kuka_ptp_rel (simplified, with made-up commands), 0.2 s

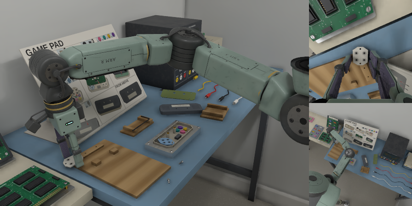R joints 13 103 -92 85 -80 98 2, 722 244 28, -1 -16 -99, 93 -35 5, 47. Torso joints 570. Base. Camera 152 703 487, 52 -75 -41, -82 -57 0

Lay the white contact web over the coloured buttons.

PTP_REL {A1 -0.13, A2 -0.04, A3 -0.01, A4 -0.17, A5 0.10, A6 0.14, A7 -0.07}
GRIP(34.6)
